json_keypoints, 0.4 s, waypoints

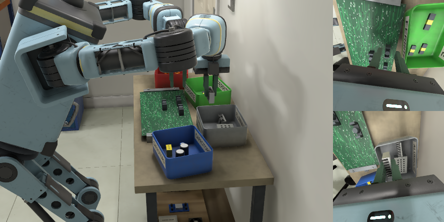R 525 -161 118, -1 0 -100, 99 -12 -1, 15. L 466 46 73, 0 0 -100, 97 -23 0, 34. Base. Camera 129 -1362 660, 18 88 -44, 98 -21 -2
{"right": {"points": [526.3, -161.3, 237.9, 507.9, -159.3, 118.0, 543.1, -163.6, 117.8]}, "left": {"points": [466.4, 45.1, 193.3, 492.8, 39.4, 73.3, 439.9, 52.1, 73.4]}, "base": [0.0, 0.0, 0.000]}

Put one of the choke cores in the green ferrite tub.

{"right": {"points": [527.0, -163.9, 152.8, 516.2, -163.3, 32.9, 536.0, -165.8, 32.7]}, "left": {"points": [462.9, 23.1, 145.4, 489.4, 16.9, 25.4, 436.6, 29.9, 25.4]}, "base": [-0.4, -0.1, 0.000]}
